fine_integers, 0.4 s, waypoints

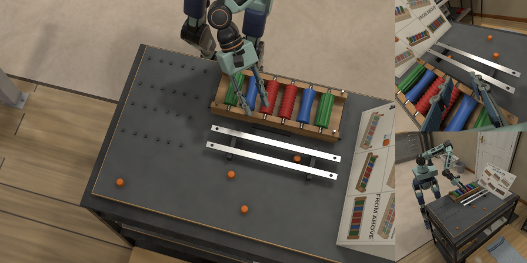R 534 294 140, 44 56 -70, 78 -62 -1, 43. Camera 1131 452 1485, -32 -19 -93, -39 92 -6
53366,29413,13984,-23609,-11340,-9837,4292

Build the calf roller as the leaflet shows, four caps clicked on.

56161,33357,14184,-20297,-14968,-8631,4293
